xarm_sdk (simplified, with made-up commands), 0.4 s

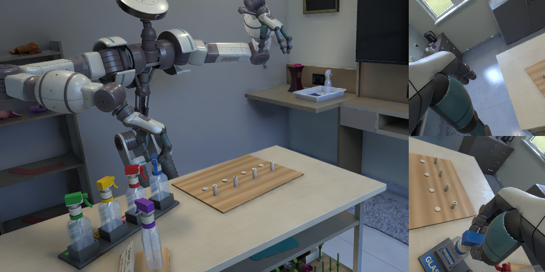R 607 -392 205, -2 1 -100, 78 62 0, 22, tips 15 35 153, 33 74 154, 10 81 154. L 544 365 468, 0 0 -100, -100 0 0, 119, tips 21 14 152, 30 -130 154, 6 -130 154. Base. Camera 1637 -1058 656, -72 63 -31, 68 73 -9
right.set_servo_cartesian([606.6, -392.3, 205.1, -179.7, -1.2, 128.4])
right.set_gripper_position(158)
right.move_thumb(14.6, 34.7, 152.7)
right.move_index(33.2, 73.6, 154.2)
right.move_middle(10.2, 80.6, 154.5)
left.set_servo_cartesian([544.3, 364.8, 468.0, 179.9, -0.1, -90.0])
left.set_gripper_position(850)
left.move_thumb(21.5, 13.7, 151.9)
left.move_index(29.9, -129.7, 153.6)
left.move_middle(5.8, -130.2, 154.5)
base.move(0.0, 0.0, 0.0)

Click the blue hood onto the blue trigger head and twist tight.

right.set_servo_cartesian([605.9, -393.1, 224.5, -179.3, -1.1, 129.4])
right.set_gripper_position(356)
right.move_thumb(20.0, 22.0, 152.8)
right.move_index(33.3, 93.1, 154.1)
right.move_middle(9.3, 95.0, 154.4)
left.set_servo_cartesian([544.2, 364.9, 467.8, 179.9, -0.1, -90.0])
